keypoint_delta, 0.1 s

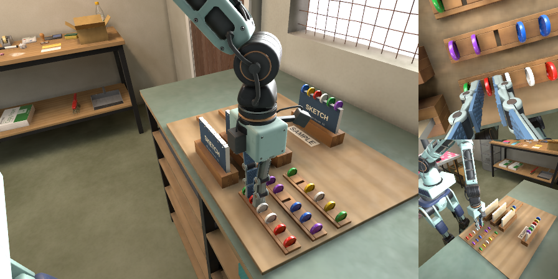R 67 414 401, 1 100 0, 41 -1 -91, 17. Base. Camera 457, -4 56 83, 100 7 0

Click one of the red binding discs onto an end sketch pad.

R500500500507500484493500515 B500500500
